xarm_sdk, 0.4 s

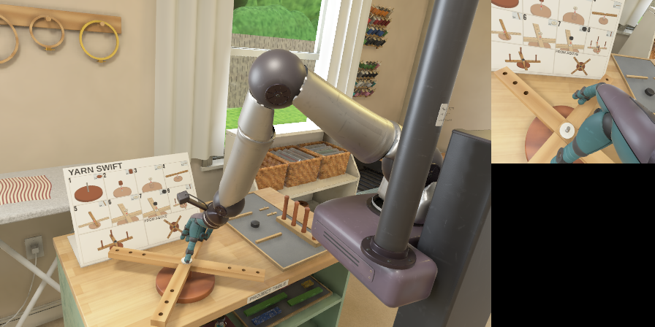R 397 379 905, 2 36 -93, 98 -20 -5, 96, tips 16 -12 123, 23 104 125, 6 102 125, -10 40 66, -21 39 59. Camera -418 611 1479, 85 -40 -35, -40 -91 9
arm.set_servo_cartesian([396.6, 378.6, 904.9, -176.9, -20.8, 77.5])
arm.set_gripper_position(850)
arm.move_thumb(15.8, -12.2, 122.9)
arm.move_index(22.9, 104.5, 124.6)
arm.move_middle(6.2, 101.7, 125.1)
arm.move_ring(-10.1, 40.5, 66.0)
arm.move_little(-21.2, 38.9, 59.5)

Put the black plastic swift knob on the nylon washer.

arm.set_servo_cartesian([407.5, 359.4, 903.6, -177.0, -19.5, 79.0])
arm.set_gripper_position(805)
arm.move_thumb(15.5, -3.9, 124.0)
arm.move_index(23.3, 95.8, 125.1)
arm.move_middle(6.5, 98.2, 125.0)
arm.move_ring(-10.2, 40.5, 65.9)
arm.move_little(-20.8, 38.8, 59.5)
